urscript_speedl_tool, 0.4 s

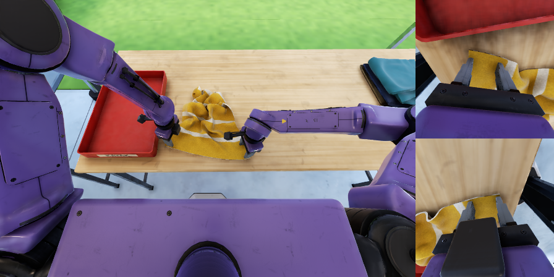R 157 605 242, 0 100 0, 23 0 -97, 50. L -151 602 294, 0 100 0, 32 0 95, 51. Base. Head 0 64. Camera 626, 0 90 44, 100 0 0

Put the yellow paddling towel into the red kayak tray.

speedl(in_tool([-0.001, -0.007, 0.004, 0.00, 0.00, 0.00]), a=5) # right
rq_move(120) # right
speedl(in_tool([0.002, 0.007, 0.004, 0.00, 0.00, 0.00]), a=5) # left
rq_move(117) # left
set_base([0.000, 0.000, 0.000])
set_head([0.00, 0.00])
